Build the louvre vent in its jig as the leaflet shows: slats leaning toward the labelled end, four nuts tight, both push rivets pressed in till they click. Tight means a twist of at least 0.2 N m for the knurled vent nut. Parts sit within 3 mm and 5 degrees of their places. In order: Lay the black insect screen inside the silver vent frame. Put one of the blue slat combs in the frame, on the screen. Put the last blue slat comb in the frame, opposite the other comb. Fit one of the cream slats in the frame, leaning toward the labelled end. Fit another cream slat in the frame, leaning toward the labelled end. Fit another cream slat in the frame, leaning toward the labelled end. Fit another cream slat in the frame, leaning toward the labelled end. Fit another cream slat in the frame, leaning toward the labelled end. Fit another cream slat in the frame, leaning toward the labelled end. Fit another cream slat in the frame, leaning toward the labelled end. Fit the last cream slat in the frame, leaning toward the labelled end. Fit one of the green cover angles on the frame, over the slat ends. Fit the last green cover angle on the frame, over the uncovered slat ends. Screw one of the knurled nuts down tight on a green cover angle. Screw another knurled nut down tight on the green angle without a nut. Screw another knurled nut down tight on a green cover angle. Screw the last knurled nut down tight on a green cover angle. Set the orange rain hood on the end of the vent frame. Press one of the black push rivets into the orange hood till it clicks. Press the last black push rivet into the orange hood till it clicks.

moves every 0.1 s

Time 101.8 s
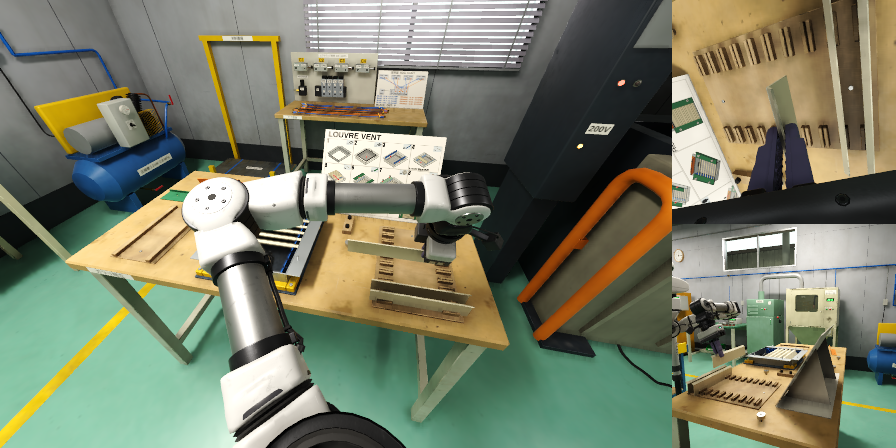C539 R550605352508591541482542411005e456555321 E500539

R432500515507499500500
R432500515508499500500
R432501515508500500500
R431500515507500499500
R431500515507499499500
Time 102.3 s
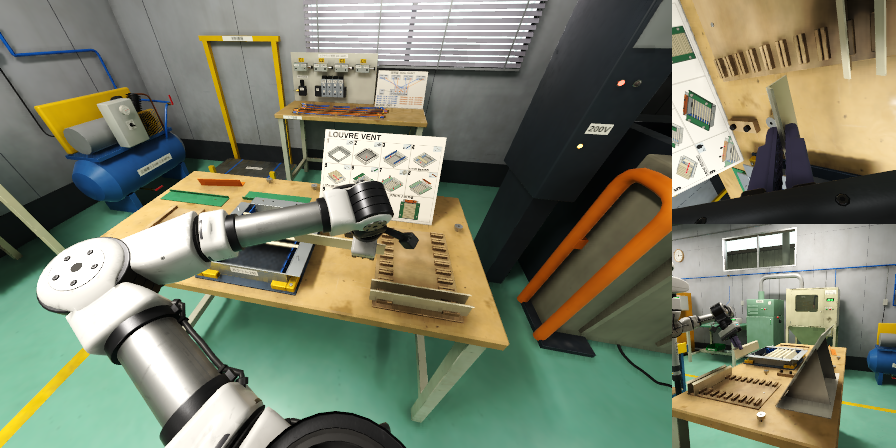C539 R515605360509585553482553417005e427564295 E500539

R432500515508499499500e466527443
R432500515508499500500e472527444
R432499515507500500500e478527446
R432499515507500500500e484526450
R434500515507499499500e489523455
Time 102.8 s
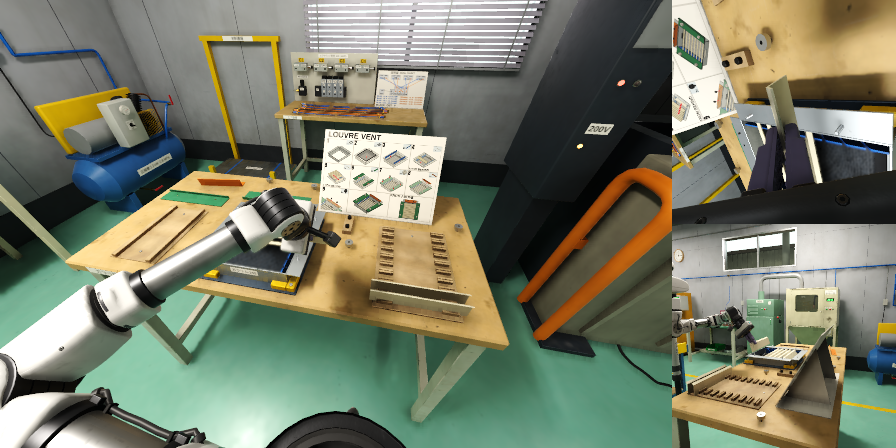C539 R480605368511577563484564425005e413578266 E500539

R441503513507499499500e494522464
R452507510506500500500e497521473
R470513506e499518484
R486517503e500513492
R496513501501499500500e500508495
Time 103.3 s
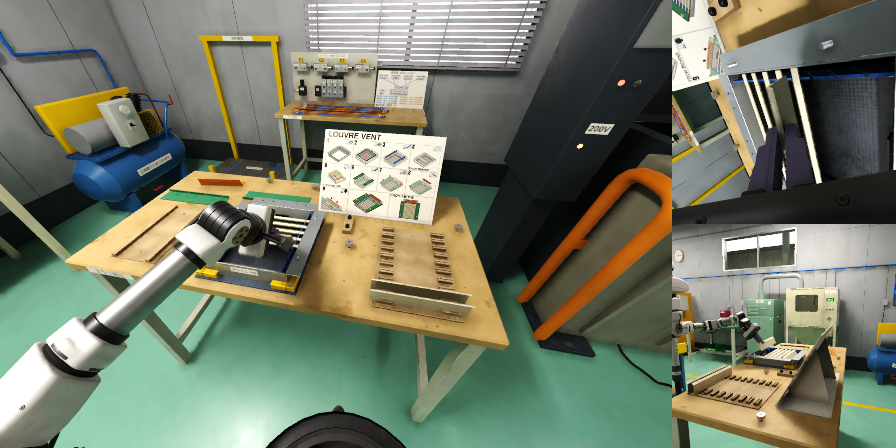C539 R459610372511571569484570430005e411588254 E500539

R499505500
hold
R500500500
hold
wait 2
R500508499
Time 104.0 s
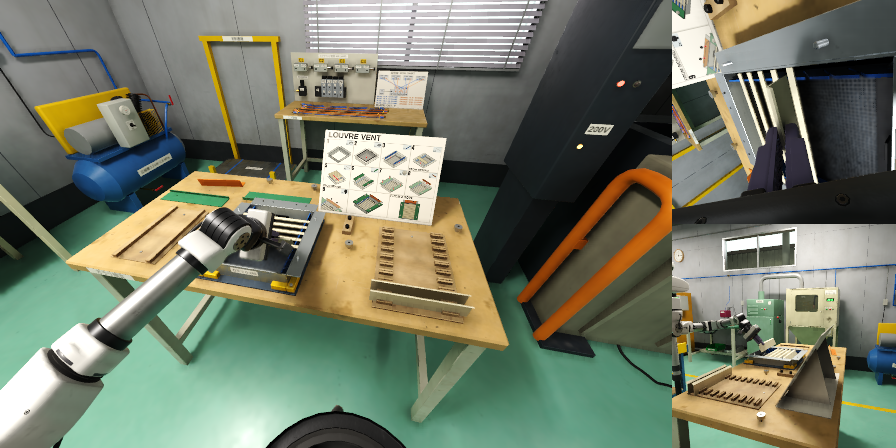C539 R459612372511571570485570431005e411589253 E500539

R500516499500500501500
R501517499
R502512499
R501509497500501498500
R499508495499501497500
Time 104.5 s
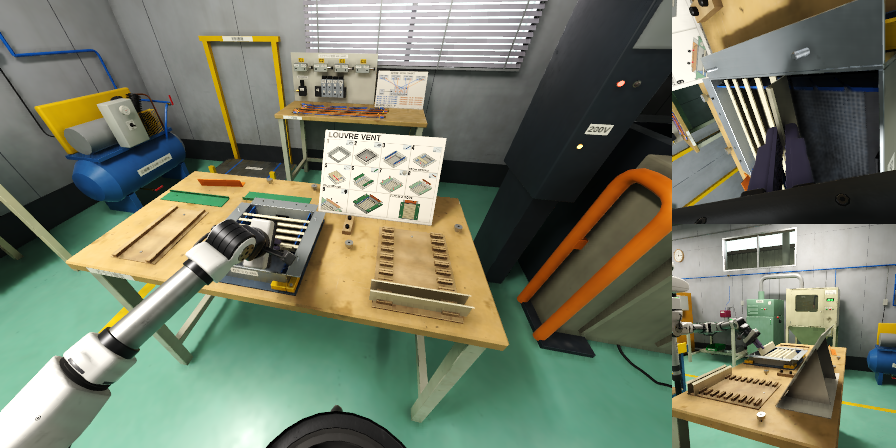C539 R459619371511571570485570431005e411593252 E500539

R497508493
R498510492
R499512495
R500513502
R501513509
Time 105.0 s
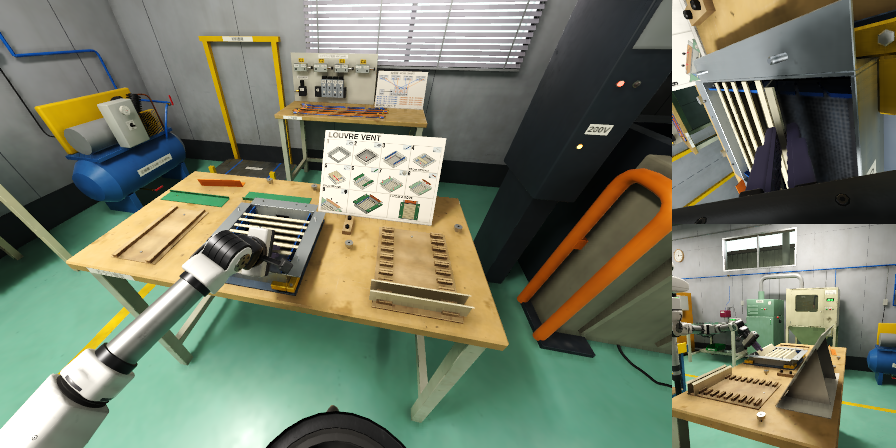C539 R458623370513570570486571431007e412596249 E500539

R502514512
R502514512
R502513512
R502509508
hold
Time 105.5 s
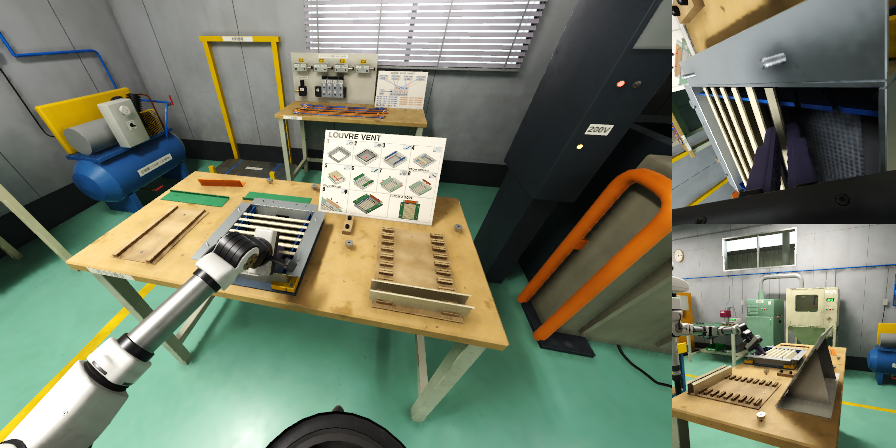C539 R459629375513571569486571431008e412599254 E500539

hold
R501501501499500500510
R501501501499500500506
hold
hold
R500500500500500500500
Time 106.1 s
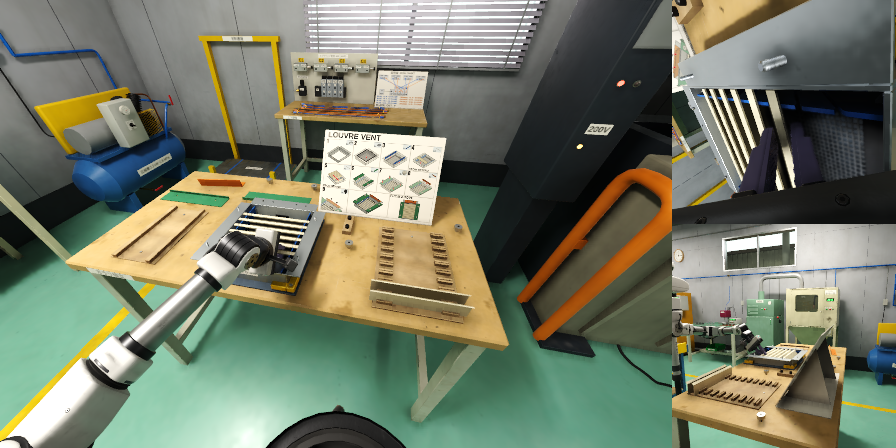C539 R460629375513571569486570430013e412598255 E500539

hold
hold
hold
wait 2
R498490492
R497479484
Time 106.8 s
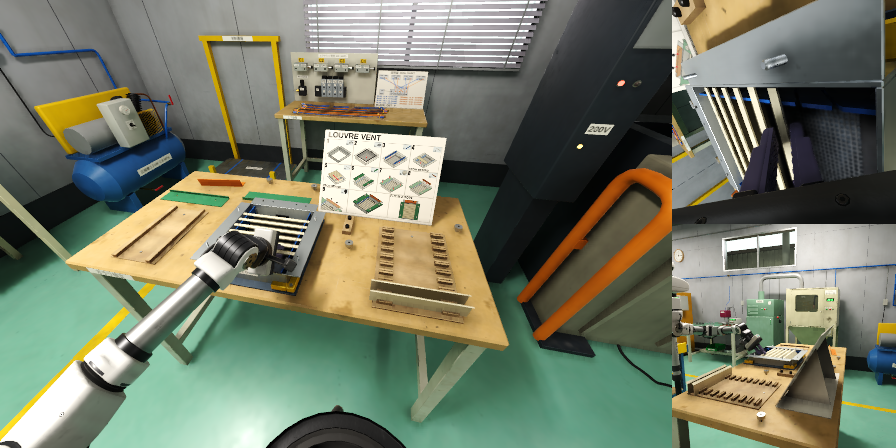C539 R459628374513571569486570430014e412598253 E500539

R497464482
R504456486499500500505
R526463486497500500500
R549478482495500501500
R564492480493501501500
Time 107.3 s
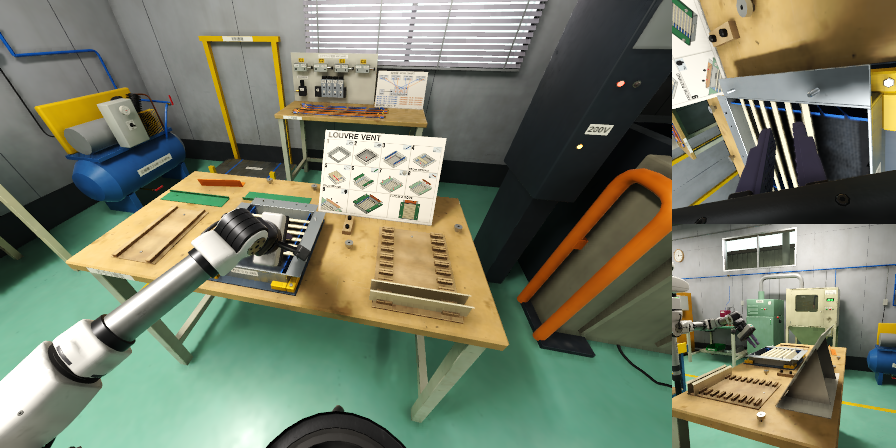C539 R472610364512574566485567427019e411585254 E500539

R568499480493500501500
R569503480493500501500
R569503480493500502500
R568502480492501501500
R569502480492501501500
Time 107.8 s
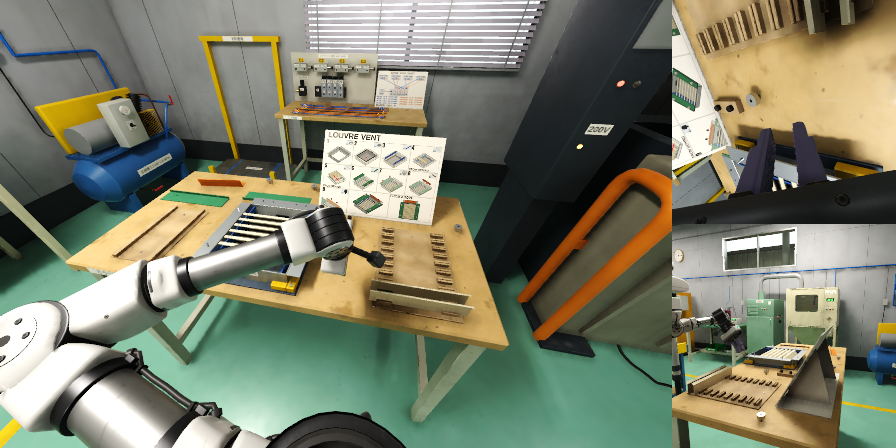C539 R507611354511583555484556419019e418572281 E500539

R569503479492500501500e541479568
R569503479493500501500e551481567
R569503479493500501500e558483563
R568502480493500501500
R568502480492501501500
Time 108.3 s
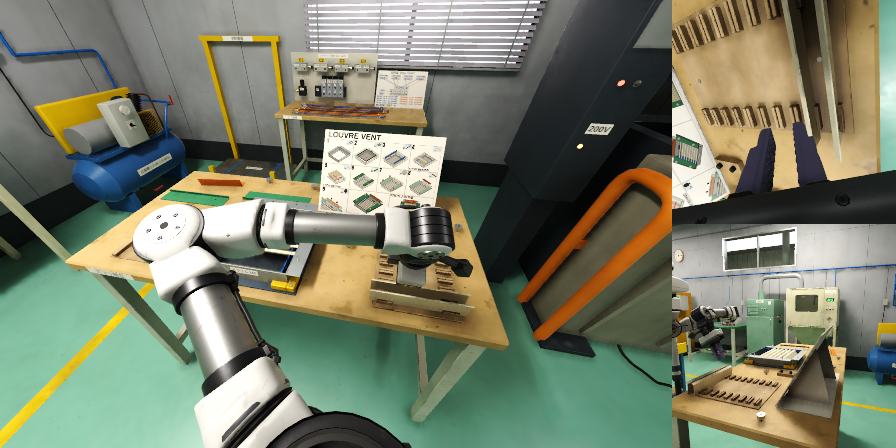C539 R543612344508589544483545412019e445561315 E500539

R567503480492501501500
R561505481494500501500
R551507484495500501500
R532514490
R515519496
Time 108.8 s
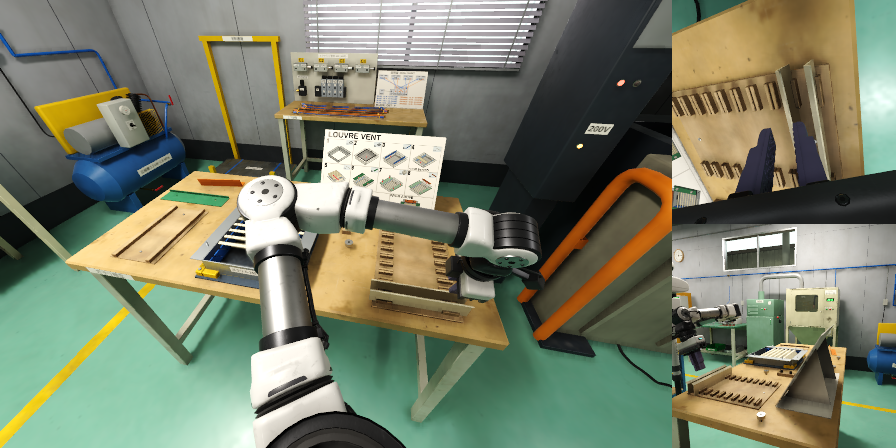C539 R567615336506593536482536409019e475558330 E500539

R504514499
hold
hold
R499500500499500500500
hold
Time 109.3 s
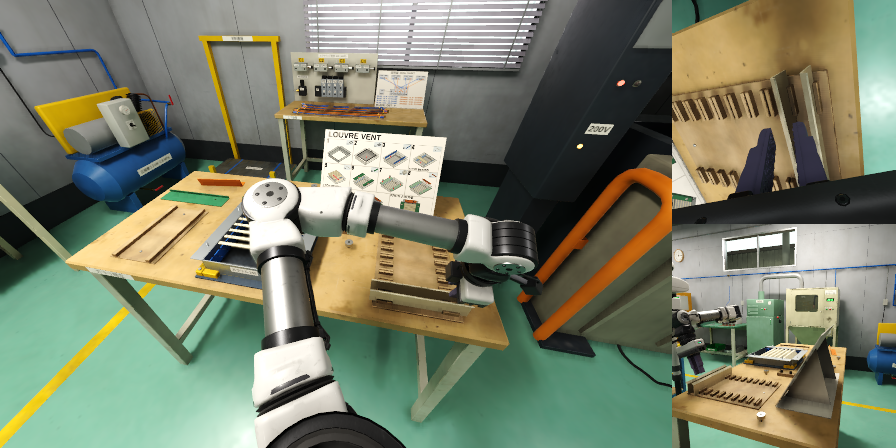C539 R568619336507593535482536408019e476560331 E500539

hold
R501508504
R502516507499500500500
R502519508
R502516506499500500500
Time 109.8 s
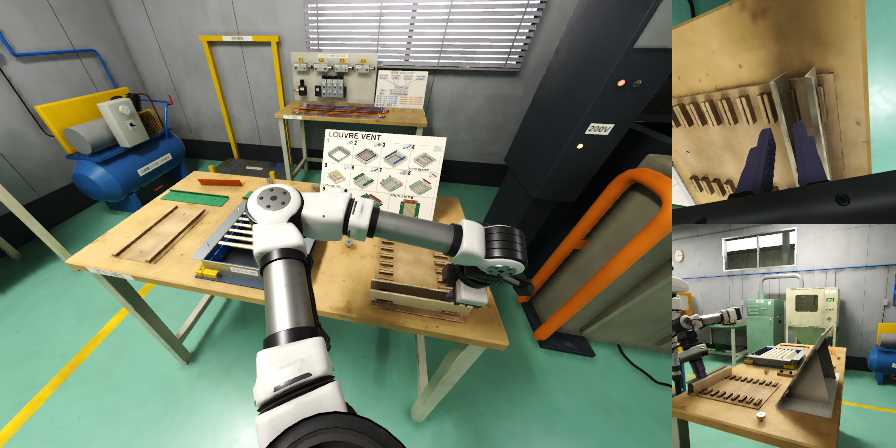C539 R569625338506594534482535408019e476563332 E500539

R501514505e501512503
R501512504e502509502
R500508503e500505501
hold
hold
R500500500500500500481
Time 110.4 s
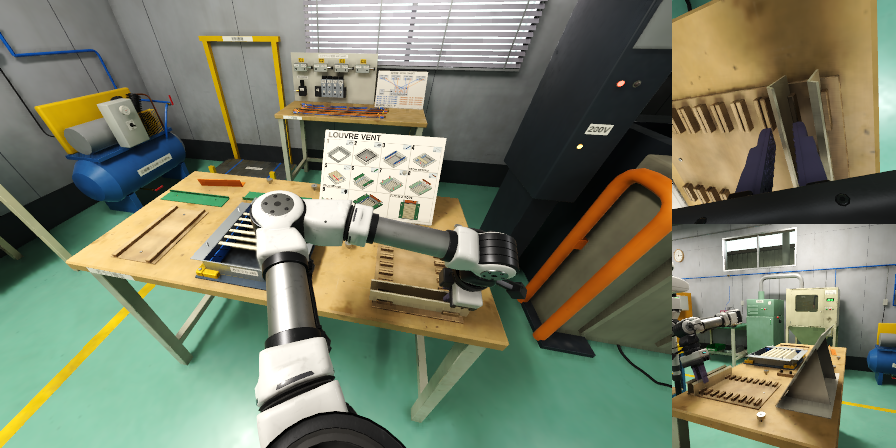C539 R569629340506594534482534408019e477566332 E500539

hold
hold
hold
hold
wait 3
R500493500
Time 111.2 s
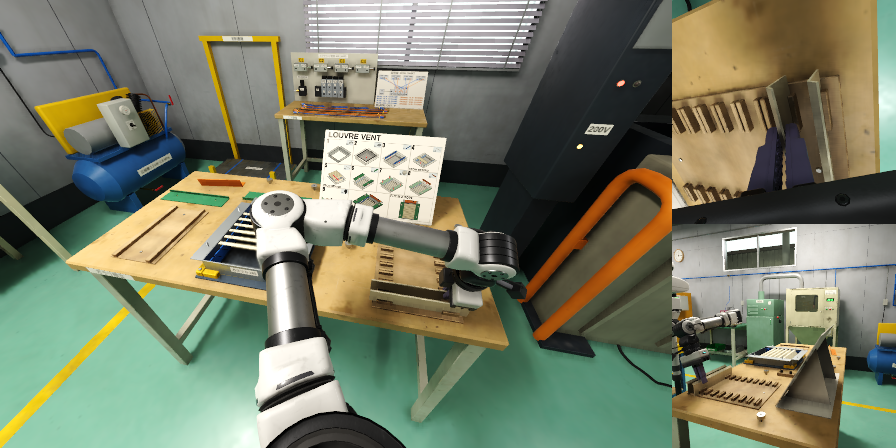C539 R569629340506594534481534408005e477566332 E500539

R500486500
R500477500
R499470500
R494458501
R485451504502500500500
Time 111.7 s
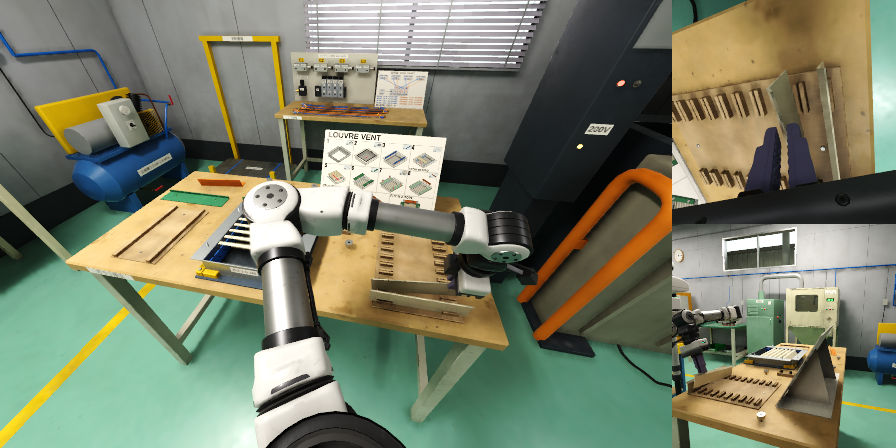C539 R568616340506594534482534408009e475560331 E500539

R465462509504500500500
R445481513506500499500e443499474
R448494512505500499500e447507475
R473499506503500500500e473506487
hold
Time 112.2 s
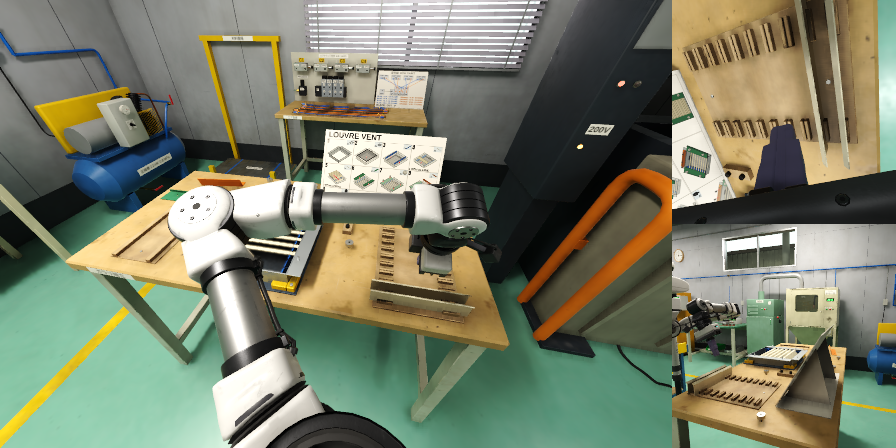C539 R549605345508591541482541411000e455557321 E500539

hold
R500500500
R500500500500500500519
R508503496499500500500
R518508492
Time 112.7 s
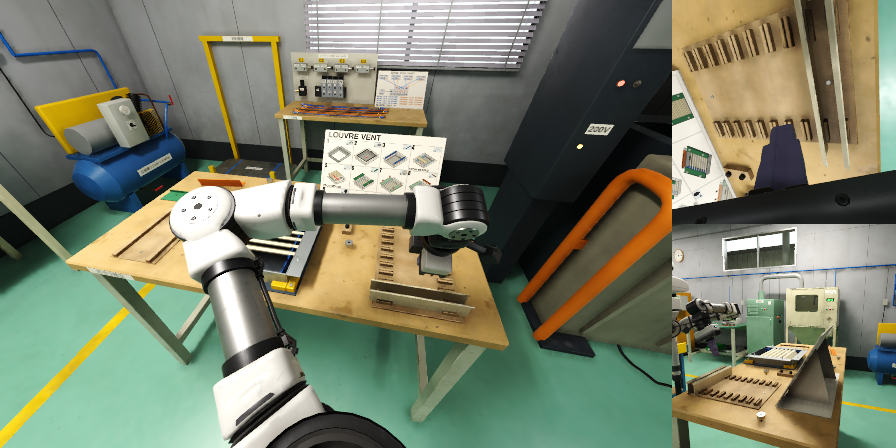C539 R550606344507591540482541411004e456558321 E500539

R530512487498500500500
R537515484497500500500
R536517484496500500500
R529519487
R518520492498500500500
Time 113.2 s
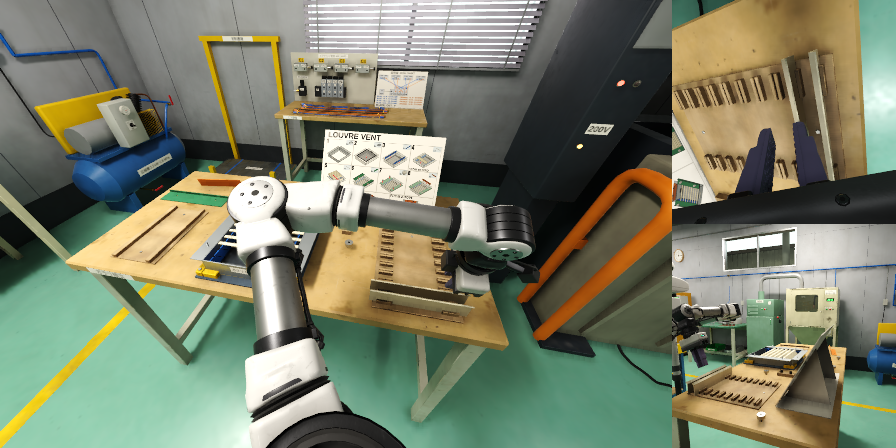C539 R566614337507593536482537409019e473558330 E500539

R508519496
R502513499
hold
hold
R500500500
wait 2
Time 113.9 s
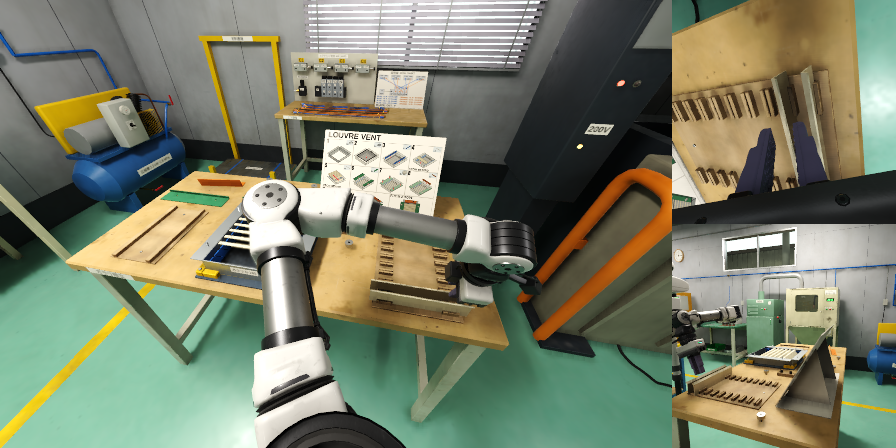C539 R568619336507593535482536408019e476560331 E500539

R500509504
R501517507499500501500
R501519508
R502515507
R501513505
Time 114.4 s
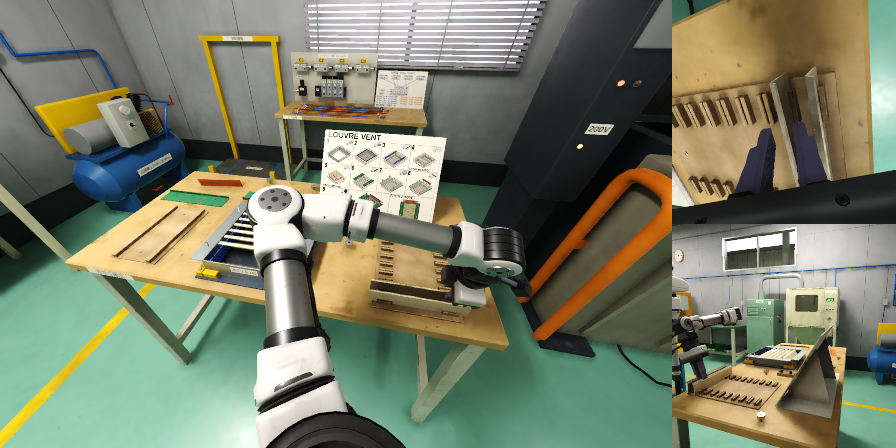C539 R569626339506594534481535408019e477564332 E500539

R501512504
R500508503
hold
hold
R500500500500500500481
hold
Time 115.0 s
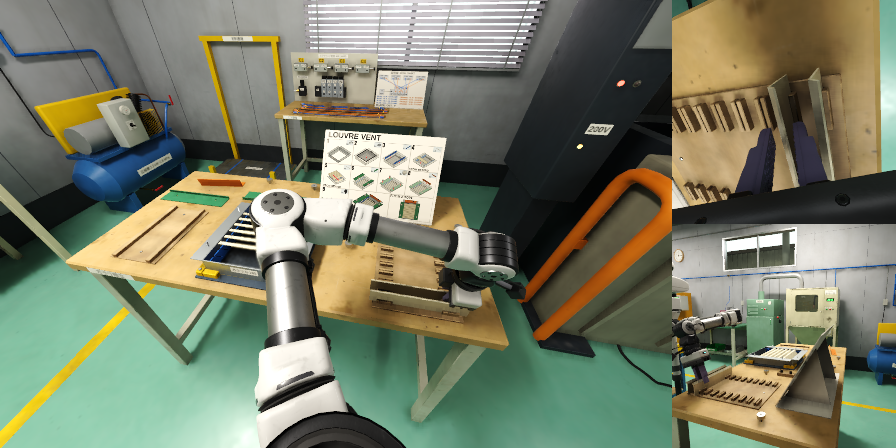C539 R569629340506594534481535408019e477565332 E500539

hold
hold
hold
hold
hold
hold
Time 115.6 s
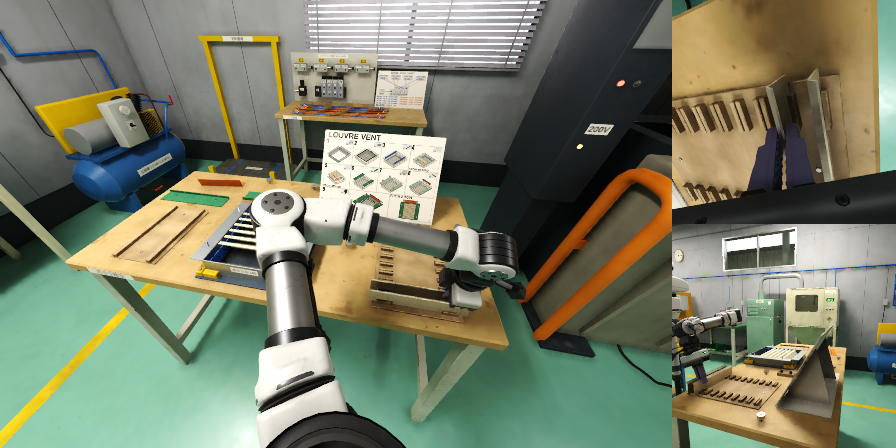C539 R569629340506594534481534408005e477565332 E500539

R500494500
R500487499
R500477499
R499470500e498489497
R494458502501500500500
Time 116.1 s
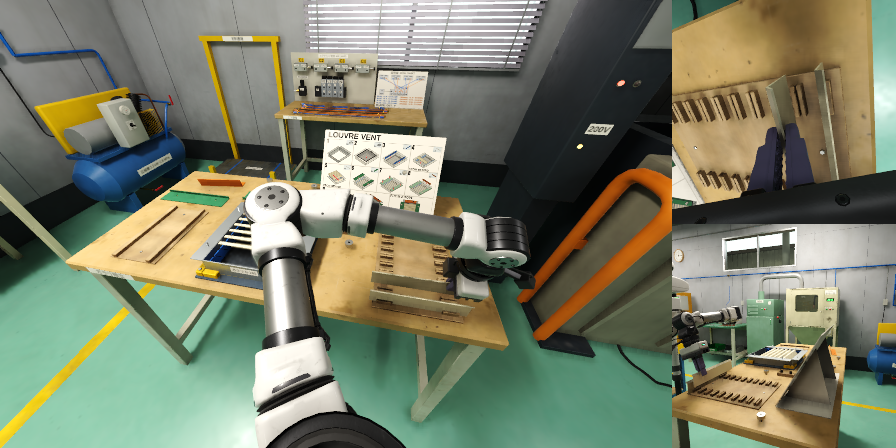C539 R569619340506594534481535408005e476562331 E500539

R486451503502500500500
R466461507504500500500
R446480512506500500500
R434494516507500499500
R432498516507500499500e431515460
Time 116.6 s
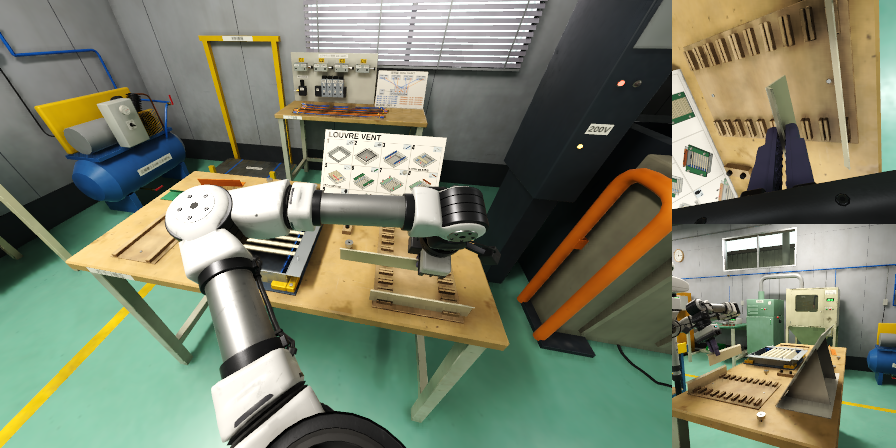C539 R545606345508590543482543412005e455557320 E500539

R432500515507500499500e436520454
R431500515507499500500e441520448
R431500516507499500500
R432499516508500500500
R432500515508500499500
